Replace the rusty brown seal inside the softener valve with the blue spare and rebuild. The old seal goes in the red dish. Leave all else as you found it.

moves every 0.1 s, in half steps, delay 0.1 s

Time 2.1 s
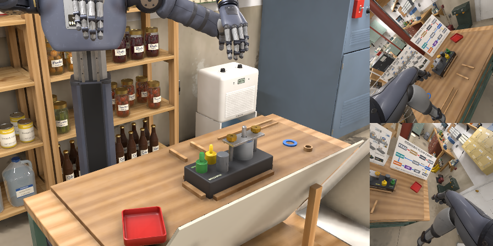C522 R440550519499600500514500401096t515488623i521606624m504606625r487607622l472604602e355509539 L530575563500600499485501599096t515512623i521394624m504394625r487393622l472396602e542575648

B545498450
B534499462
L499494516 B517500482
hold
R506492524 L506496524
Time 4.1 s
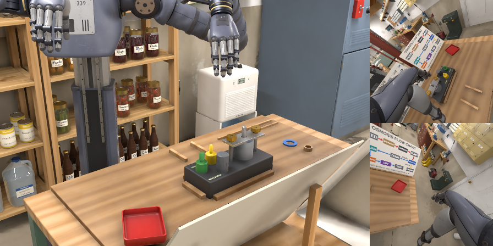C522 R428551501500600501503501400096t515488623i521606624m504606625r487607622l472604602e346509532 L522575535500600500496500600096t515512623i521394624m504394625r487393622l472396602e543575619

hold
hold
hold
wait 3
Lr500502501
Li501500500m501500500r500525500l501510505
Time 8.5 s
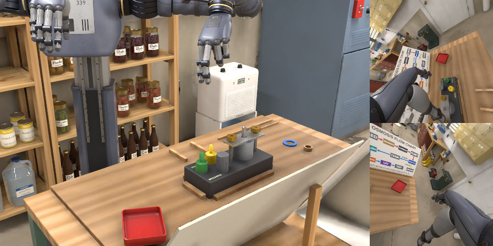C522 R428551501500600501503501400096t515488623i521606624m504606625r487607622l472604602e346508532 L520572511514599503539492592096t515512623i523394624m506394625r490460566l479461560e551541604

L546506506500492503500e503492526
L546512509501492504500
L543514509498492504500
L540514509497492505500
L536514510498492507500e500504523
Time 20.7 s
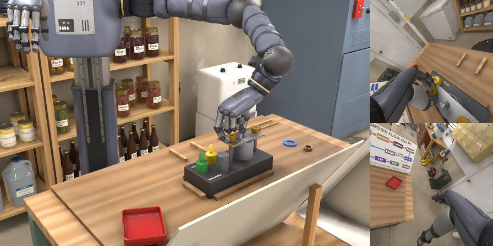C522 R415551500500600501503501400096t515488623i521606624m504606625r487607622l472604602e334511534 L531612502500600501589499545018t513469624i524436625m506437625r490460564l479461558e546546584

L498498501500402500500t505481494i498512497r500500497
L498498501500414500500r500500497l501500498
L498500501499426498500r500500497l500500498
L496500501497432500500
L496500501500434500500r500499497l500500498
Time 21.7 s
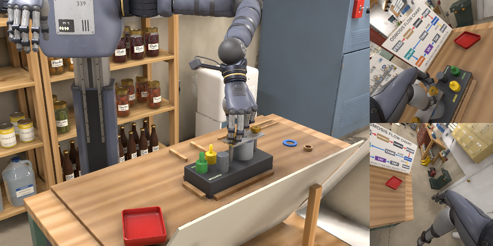C522 R415551500499600501504501400096t515488623i521606624m504606625r487607622l472604602e334510534 L531612502499600500472500596017t513469624i524437626m506437625r490459557l478459552e550543599

L496498498502404499500
L496498498500396497500
L497498497500390497500t505480494r500498499
L497498497502386499500e465506402
L497498497502400499500
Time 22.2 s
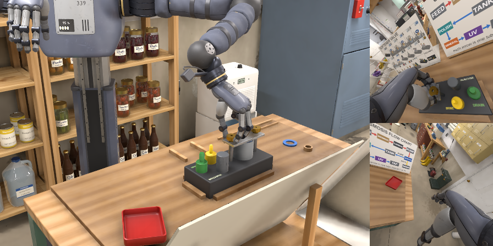C522 R415551500499600500503500400096t515488623i521606624m504606625r487607622l472604602e334510534 L531612502499600499405499532017t514470624i524437626m506438625r490457556l478458551e545545580

L497498497503442497500
L497498497502480499500
hold
hold
L499498496502502499500t503487496i499508498m499505498
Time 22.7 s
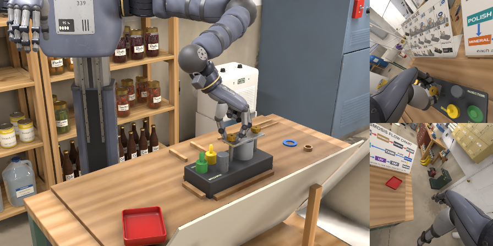C522 R415550501499600500504500400096t515488623i521606624m504606625r487607622l472604602e334510534 L531612502499600500400499507017t514470624i524437626m506438625r490457556l478458551e542546574

L500498497502506499500t501497499i500502499m500501499
L499498498500512500500t500501500i500499500m500499500
L499498498500524500500t500502500i500497500m501498500
L500500497500558500500t500503500i500497500m500497500
L499500498500592500500t500503500i500496500m500496500
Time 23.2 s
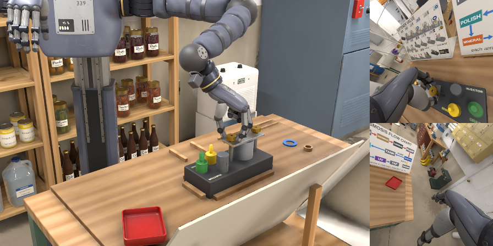C522 R415551500500600501503501400096t515488623i521606624m504606625r487607622l472604602e334510534 L531612501500600500404499529023t514473624i524434626m506434625r490457556l478458551e544545578

L500500503500610500500t500503500
L501498504498612501500m500499500r500501502l500501501
L503500503498602501500t501500500r500502504l501502503
L501500502498592501500i500501499r500503505l501503504
L500500500500584500500r500501506l501501505
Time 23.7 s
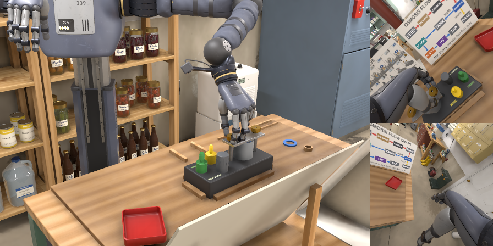C522 R415551500500600501503501400096t515488623i521606624m504606625r487607622l472604602e334510534 L531612502500600501468499595028t515475624i524431626m506432625r490459559l479460554e550544598

L502500499500574500500
L502500499498568501500r500500504l500500503
L501500502498566501500
L501500502500566500500r500500502l500500502
L500500500500568500500r500500501e498498476
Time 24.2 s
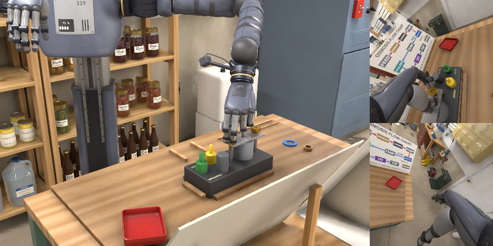C522 R415551500500600501503501400096t515488623i521606624m504606625r487607622l472604602e334510534 L531612502500600501531499595027t515474624i524432625m506432625r490460565l478461559e550544600

L499500498498568501500r500500501
L500498497498576501500
L500500500500590500500
L499500498500602500500
L497500500498610501500
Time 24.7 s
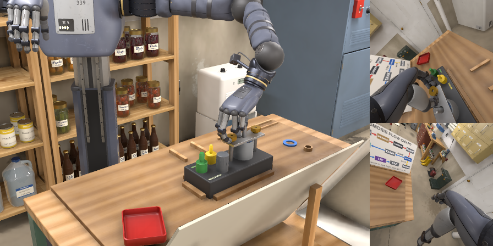C522 R415551500500600500504500400096t515488623i521606624m504606625r487607622l472604602e334510534 L531612502500600500588500548027t515474624i524432625m506432625r490460566l478461559e547546586

L497500500500612500500
L499500498500614500500
L499500498500598500500e441498401
L498498501502554499500
L501496502
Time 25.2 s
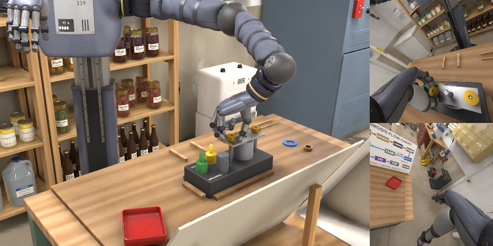C522 R415551500500600501503501400096t515488623i521606624m504606625r487607622l472604602e334510534 L530612501499600500594501465027t515474624i524432625m506432625r490460566l478461560e535548563

hold
hold
hold
L499502498500498500500t500497500i500501500m500502500
L499502498500494500500t500495500i500504500m500504500
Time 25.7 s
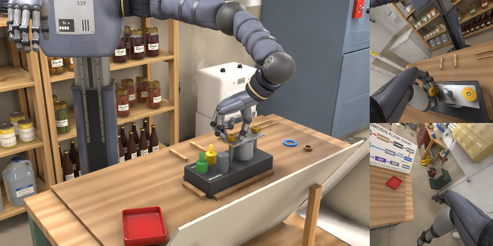C522 R415551500500600501504501400096t515488623i521606624m504606625r487607622l472604602e334510534 L531612502499600500594501465026t515474624i524432625m506433625r490460566l478461560e535548562

L501500502500488500500t500495500m500504500
L501498502500478500500t500500499i500504500m500505500
L501500502499444498500t500501499i500504500m500505500
L500500503499408498500t501494499i499502500m500502500
L501498504500390500500t502486497i499504499m500504498r500500498l501500498
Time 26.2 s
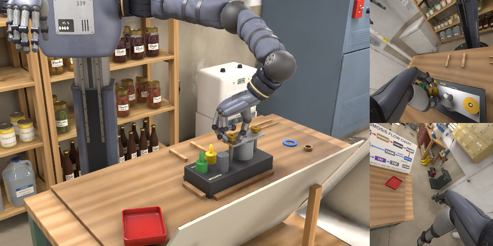C522 R415551500500600501503501400096t515488623i521606624m504606625r487607622l472604602e334510534 L531612501501600500600499505020t514472624i524437626m506438626r490460566l478461560e542548574

L503498503500388500500t502479494i498507497m500507496r500500497
L500500500498394501500t503480494i498509497m499509495l501500497
L498500501498402501500t503481494i498510496m499511495r500500497
L498498501499412498500i498510497r500500497l501500498
L497498500499426498500t503483495m500509497r500500497l500500498
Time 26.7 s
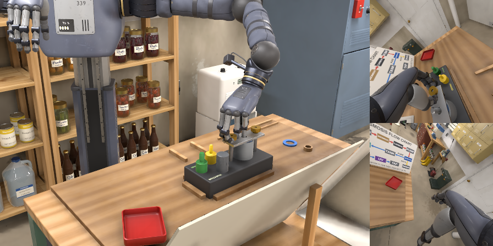C522 R415551500500600501503501400096t515488623i521606624m504606625r487607622l472604602e334510534 L531612502501600501556499583017t514469624i524436625m505437625r490460562l479461556e550545596

L497498500498432501500t503481494m500509496r500500497l500500498
L498498501498434501500t503483495i499508498m500508497l500500498
L497498500500434500500t503481494i499509497r500499497l500499498
L497498500500434500500i499510497m500509496l500499498
L497500500500432500500l500499498e500496490
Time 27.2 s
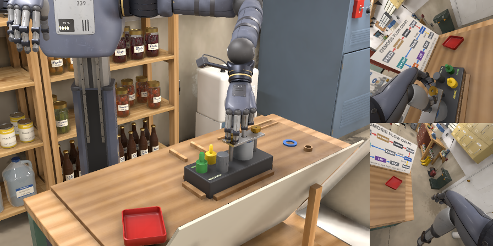C522 R415551500499600501504501400096t515488623i521606624m504606625r487607622l472604602e334510534 L531612502500600501498499600017t513469624i524437625m506437625r490459558l479460553e550544601

L497500500500426500500r499499498
L499498498500414500500
L499498498500404500500e489504439
L499498498502394499500t504480494i498509497r500498499l500499499
L499498498502388499500
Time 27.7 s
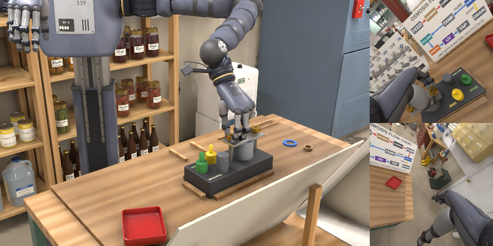C522 R415551500499600501503501400096t515488623i521606624m504606625r487607622l472604602e334511534 L531612502499600500427499568017t513469624i524437625m506437625r490458556l478459551e548544590

L500498497502386499500
L499498498503400497500e463508412
L499498498503440497500
hold
hold
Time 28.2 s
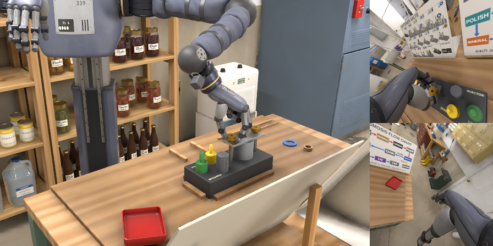C522 R415551500500600501504501400096t515488623i521606624m504606625r487607622l472604602e334510534 L531612502500600500400500507017t512469624i524437625m506437625r490457555l478458550e542546574

L500498500500502500500t505482495i499508498
L500498500500506500500t502492498i499504499m500504499
L500498500502510499500t499500500i500499500m500499500
L500498497503522500500t499502500i500498500m500498500
L502500499501558502500t500503500i500497500m500497500
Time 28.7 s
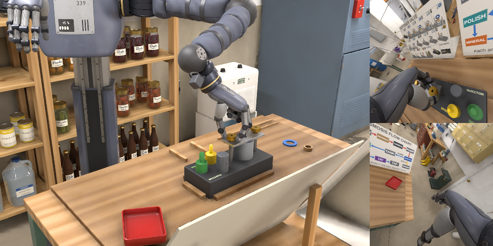C522 R415551500500600501503501400096t515488623i521606624m504606625r487607622l472604602e334510534 L531612502500600500401500516021t512471625i524435625m506435625r490457555l478458550e543546575

L500500500500592500500i500497500m500497500
L501500504500610500500i500499500
L501500504500612500500
L501500504498602501500t500501500r500501502l500501501
L500502503500590503500
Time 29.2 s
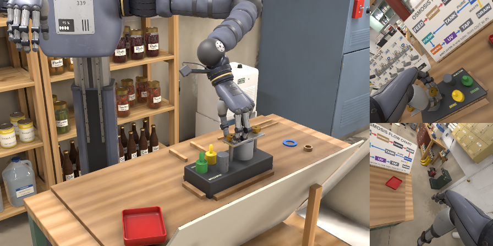C522 R415550501500600501503501400096t515488623i521606624m504606625r487607622l472604602e334510534 L531612502500600501453500588025t513474624i524434625m506432625r490457556l478458551e550544596

L500502500501582502500t501501500l500501501
L500500500498576501500i500499500r500503504l501501505
L500500500498570501500t502500500r500502506l501501504
L503500500500566500500m501500500
L502500499500566500500r500500504l501501503
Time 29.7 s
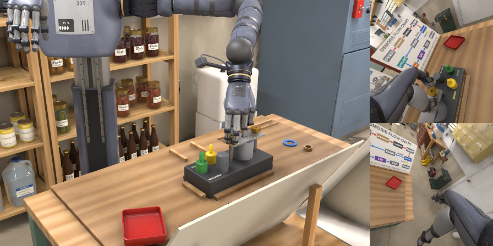C522 R415551500500600501503501400096t515488623i521606624m504606625r487607622l472604602e334510534 L531612502500600501520499598027t515474624i524433625m506432625r490460562l478460555e550544601

L500500500498568501500e498498478
L500500500498568501500r500500502l501501503
L500498500500576500500r500500502l500500502
L497500500500590500500
L499498498498602501500
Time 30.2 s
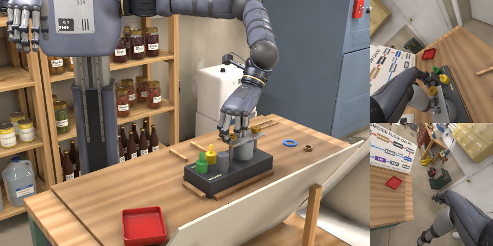C522 R415551500500600500504500400096t515488623i521606624m504606625r487607622l472604602e334510534 L531612502500600501577499563027t515474624i524433625m507432625r490460566l479461559e548545590

L499500498500608500500
L499500498500612500500
L497502500500614500500e441510388
L497500500500598500500
L500496500502554499500
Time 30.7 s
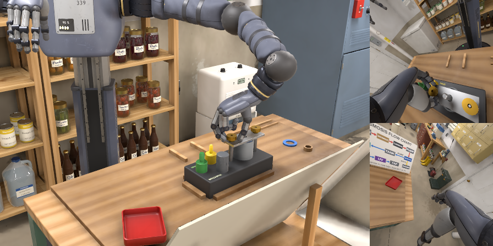C522 R415551500500600501503501400096t515488623i521606624m504606625r487607622l472604602e334510534 L531612501499600499596501471027t515474624i524433625m507432625r490460566l479461559e536549565

L501498502
L503500503500502497500
L501500502
hold
Lt500494500i500504500m500505500
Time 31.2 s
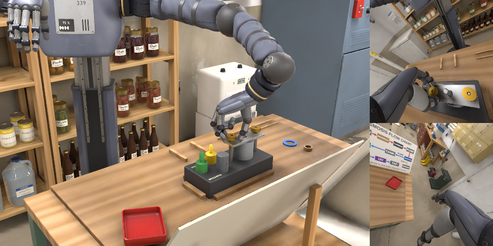C522 R415551500499600501504501400096t515488623i521606624m504606625r487607622l472604602e334510534 L531612502500600500593500464027t515474624i524433625m507432625r490460566l479461559e534549562

L500500500500496500500
L501500502500492500500i500504500m500506500
L501500502500486500500t500498499i500501500m500502499
L501500502500468500500t501490497i499504499m499505498r500500498l500500499
L501500502499432498500t502482494i498507497m499508496r500500497l501500497e543488563
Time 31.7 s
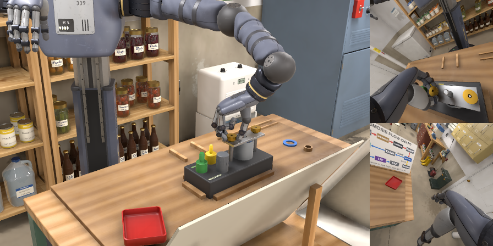C522 R415551500500600501503501400096t515488623i521606624m504606625r487607622l472604602e334510534 L531612501500600500597500477020t514471624i524436625m507436626r490460566l479461559e537549566

L501500502499400498500t503479493i498509497m499510496
L500498503500388500500m500509496r500500497l501499497
L500498503498390501500t503481494i499510497r500500497l501499497
L498498501498398501500r500500497
L498498501500406500500r500500497l500500498
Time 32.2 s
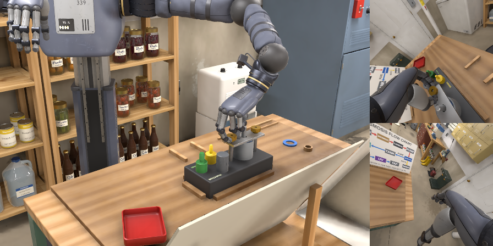C522 R415551500500600501503501400096t515488623i521606624m504606625r487607622l472604602e334510534 L531612502500600501576499565017t514469624i524436625m506437625r490460561l479460554e548545591

L498498501499416498500
L498498501499426498500r500499497l500500498
L498498501499432498500
L497498500500434500500
L497498500500434500500t504481494r499499499l500499499
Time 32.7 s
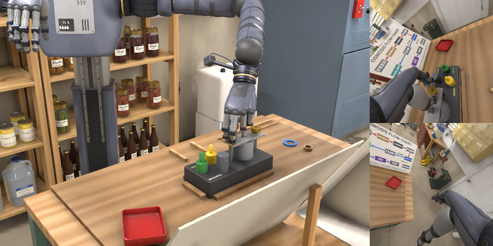C522 R415551500499600501503501400096t515488623i521606624m504606625r487607622l472604602e334510534 L531612502500600501517499599017t514469624i524437625m506437625r490459557l479460552e550543601

L497498500499434498500
L497498500500432497500
Re498500501 L499498498500422497500t505481494r500499499l500499499e496498470
L499498498499410498500
L499498498500400497500
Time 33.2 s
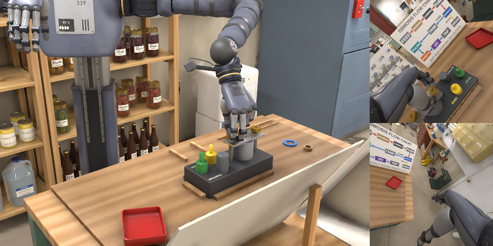C522 R415551500499600501504501400096t515488623i521606624m504606625r487607622l472604602e334510534 L531612502499600500450500587017t514469624i524436625m506437625r490458556l478459551e550543596

L499498496502392499500
L499498496502388499500e469510404
L500498497500386497500
L500498497502414496500
L500498497503460497500
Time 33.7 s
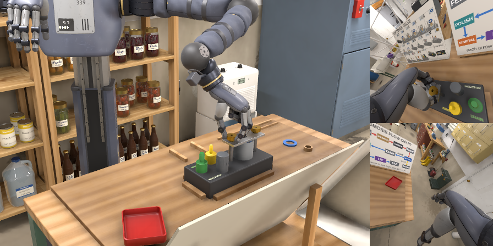C522 R415551500500600501503501400096t515488623i521606624m504606625r487607622l472604602e334510534 L531612502499600499401499511017t514469624i524437625m506437625r490458556l478458551e542546575

L500498497502490499500
hold
Lt505482494r500499500
Lt502491498i499504499m500504499
L500498497502504499500t499500500i500499500m500499500r500501500e501494502
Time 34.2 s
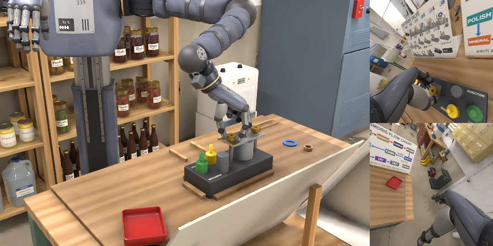C522 R415551500500600501504501400096t515488623i521606624m504606625r487607622l472604602e334510534 L531612502500600500400500507018t514470624i524437625m506437625r490457556l478458551e542547574

L502498499502510499500t500502500i500498500m500498500r500501500e503492503
L502498499502516499500t500502500i500497500m500497500
L502500499500542500500t501502500
L500500500500580500500i500499500
L500500503500606500500
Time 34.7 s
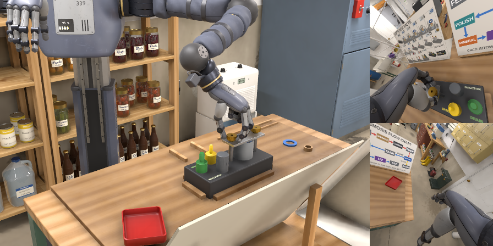C522 R415551500500600501503501400096t515488623i521606624m504606625r487607622l472604602e334510534 L531612501500600500408500540025t514473624i524433625m506434625r490458556l478458551e545545581

L501498504500612500500i500501500
L503498503500606500500t500501500i499500500m500499500r500500503l501502502
L500500500498596501500i500499500r500501504l500502505
L499500498498588501500l500501504
L502500499500578500500i500499500r500502503l500500502
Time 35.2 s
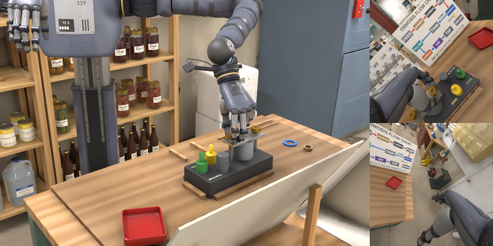C522 R415551500500600501503501400096t515488623i521606624m504606625r487607622l472604602e334510534 L530612502500600501477499597026t514474624i524433625m506433625r490459560l478460555e550544600

L503500500500570500500t501500500r500502503l500500502
L503500500498566501500r500501503
L503498500498566501500
L502498499500568500500r500500502l501500502
L499500498500568500500r500500502e496500470
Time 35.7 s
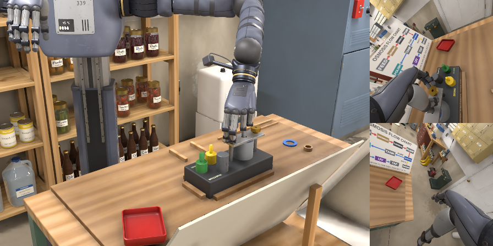C522 R415551500500600501503501400096t515488623i521606624m504606625r487607622l472604602e334510534 L531612502501600501538499592026t515474624i524432625m506433625r490461564l478460557e550544599

L499500498500570500500
L499498498500584500500r500499501l500500502
L498500501501598502500r500499501
L499500498500606503500
L499500498498612501500
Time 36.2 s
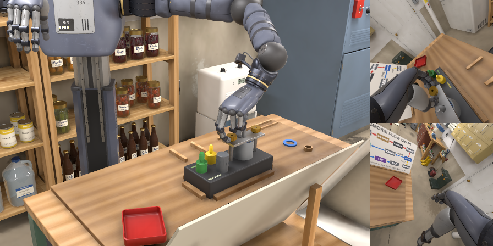C522 R415551500499600500503500400096t515488623i521606624m504606625r487607622l472604602e334510534 L531612502500600500593500537026t515474624i524432625m506433625r490460566l478461559e546547583

L497500500500614500500
L497500500502610499500e437504394
L498500501502572499500
L500496500500528497500
hold
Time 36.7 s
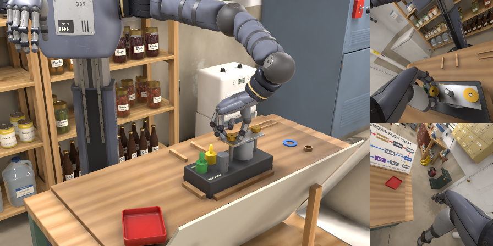C522 R415551500500600501503501400096t515488623i521606624m504606625r487607622l472604602e334510534 L531612501499600500594501465026t515474624i524432625m506433625r490460566l478461560e535549563

hold
hold
hold
L499500498500498500500t500495500i500503501m500505500
L500500500500494500500
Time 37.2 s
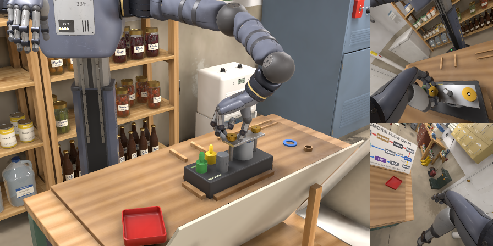C522 R415551500500600501504501400096t515488623i521606624m504606625r487607622l472604602e334510534 L531612501500600500594500465025t515473624i524433625m506433625r490460566l478461560e535549563

L501500502500488500500t500495500i500505500m500505500
L501500502500478500500t500501500i500507500m500501500
L500500500500444500500t501495499i499503499m500503499
L501500502500408500500t502487496i499506498m499507497r500500498l500500498e552488587
L503500503500390500500t503479493i498508496m499509496r500500497
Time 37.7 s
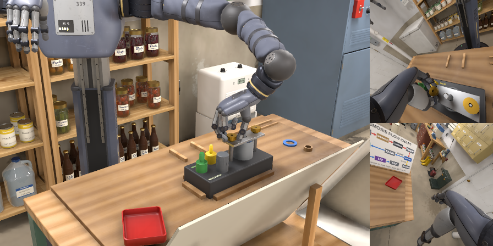C522 R415551500500600501503501400096t515488623i521606624m504606625r487607622l472604602e334510534 L531612501501600501600499505019t514471624i524436626m506437625r490460565l478460559e542548574

L501498502498388501500t503479493i498510497m499509496l501500497
L498498501498394501500i498511497r500500497
L498498501499402498500r500500497l501499498
L498498501499412498500r500500497l501500498
L499498498498424501500m500509496r500500497l500500498
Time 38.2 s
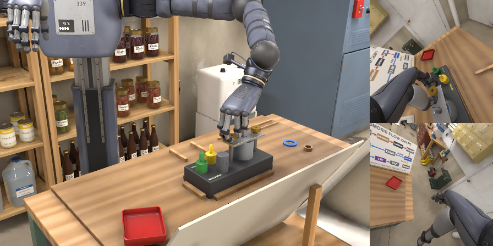C522 R415551500500600501503501400096t515488623i521606624m504606625r487607622l472604602e334510534 L531612502501600501555499583017t514469624i524436626m505437625r490460561l479460555e550545596

L499498498498432501500
L497500500500434500500t503486497i498508498m501506498r500499497l500500498
L497500500500432500500t503486496l500499498
L499498498500432500500t503485496l500499498
L500500500500432500500t504482494i499509497m500508497r499499499e502494490
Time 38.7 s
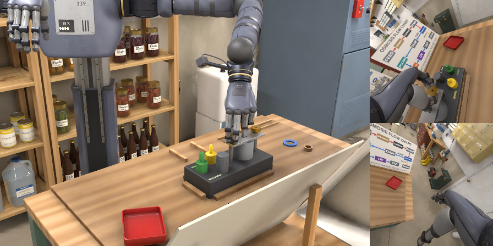C522 R415551500500600501504501400096t515488623i521606624m504606625r487607622l472604602e334510534 L531612502500600501497499600018t514470624i524437626m507437625r491459557l479459552e550544601

L497500500500424500500t505480493i499510496m499509496l500499499
L499500498502414499500r499499499l500499499
L499500498500404497500r500499499
L499498498500394497500r500498499
L499498496502386499500e471506403
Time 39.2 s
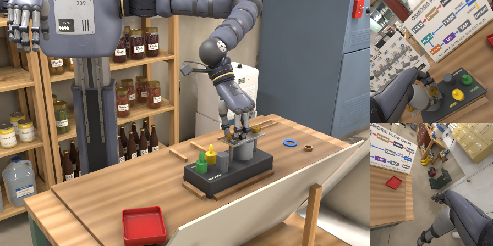C522 R415551500499600501504501400096t515488623i521606624m504606625r487607622l472604602e334510534 L531612502500600500426500567017t514470624i525437625m506438625r490458556l478458551e548545590

L500498497502384499500
L500498497502402499500
L499498498502446499500
L499498498502482499500
hold
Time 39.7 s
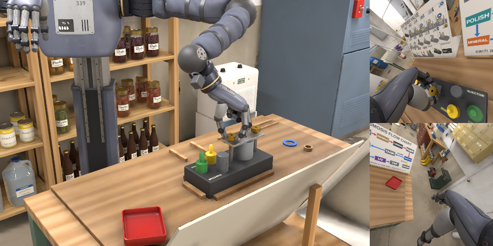C522 R415551500500600501504501400096t515488623i521606624m504606625r487607622l472604602e334510534 L531612502500600500400500507017t513470624i524438625m506438625r490457556l478458551e542546574

hold
L502498499503502500500t504488497i498506499m500505498
L502498499503506500500t500498500i500501500m500501500
L502498499500512500500t500501500i500499500m500499500
L500498500500522500500t500502500i500498500m500498500
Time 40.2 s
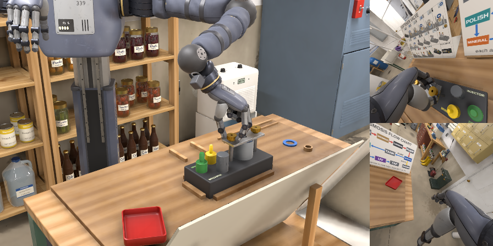C522 R415551500500600501503501400096t515488623i521606624m504606625r487607622l472604602e334510534 L531612502500600500401500512020t513472624i524437625m506437625r490457556l478458551e542546575

L500500500501556502500t500502500i500497500m500497500
L500500500501592502500
L500500503500610500500e533482589
L501500504500612500500
L501500504500602500500
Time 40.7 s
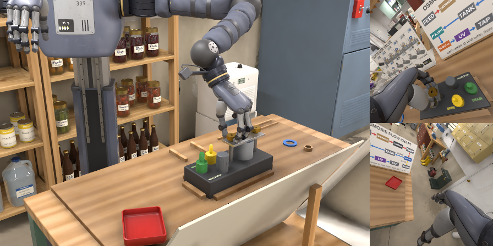C522 R415551500500600501503501400096t515488623i521606624m504606625r487607622l472604602e334510534 L531612501500600500438500578025t513474625i524434625m506434625r490457556l478458551e549544592

L501502502500592500500t501500500m500499500r500501502l500501501
L502500499501584502500i500499500r500503503l500500503
L502500499501576502500t502501500m501499500r500501505l500501504
L501500502498568501500i499499500r500501503
L501500502498566501500r500499505l501502505
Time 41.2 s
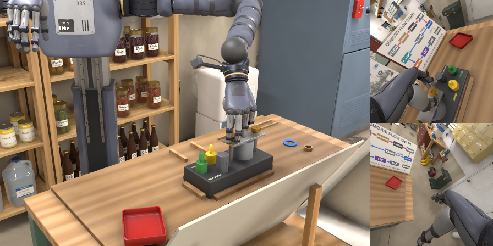C522 R415551500500600501503501400096t515488623i521606624m504606625r487607622l472604602e334510534 L531612502500600501508499600026t515474625i524433625m506433625r490459560l478459555e550543601

L503500500500566500500r500501505l501502503
L502500499500568500500r500501505l501501503
L499500498498568501500r500500502
L499498498498576501500r500500501l500500501
L497498500500590500500l500500501
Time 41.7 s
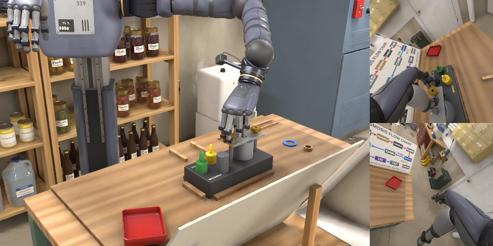C522 R415551500500600501503501400096t515488623i521606624m504606625r487607622l472604602e334510534 L531612502500600500565500576027t515474624i524433625m507433625r490459566l479461559e549545594

L497500500500602500500
L499500498500608500500
L500500500500612500500
L499500498500614500500e441508388
L499500498502598499500
